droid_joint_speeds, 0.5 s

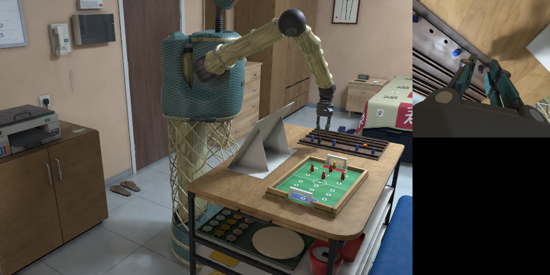R joints 121 16 39 110 112 45 151, 664 -31 104, 0 -1 -100, -99 -17 1, 28. Torso joints 725. Base. Camera 827 -1996 749, -37 86 -34, 92 39 -1

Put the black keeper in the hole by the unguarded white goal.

[-0.03, -0.17, 0.00, -0.02, 0.01, -0.09, 0.35, 0.75, 0.000, 0.000, 0.000, 0.000]
